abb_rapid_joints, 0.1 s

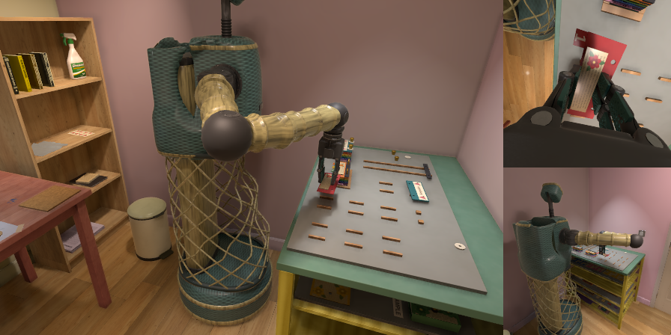R joints 90 72 82 135 -96 -84 -16, 512 -296 114, 0 0 -100, 98 -18 0, 31. Torso joints 711. Base. Camera 469 -1342 632, -20 88 -43, 97 23 0
MoveAbsJ [90.2,72.1,82.1,135.1,-95.7,-84.5,-16.2], vmax, fine, tool0;
g_MoveTo 31.4;
Set_torso [710.8];
Set_base [0.0,0.0,0.0];

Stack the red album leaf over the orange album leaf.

MoveAbsJ [92.0,67.2,82.4,134.7,-93.7,-85.3,-13.0], vmax, fine, tool0;
g_MoveTo 21.7;
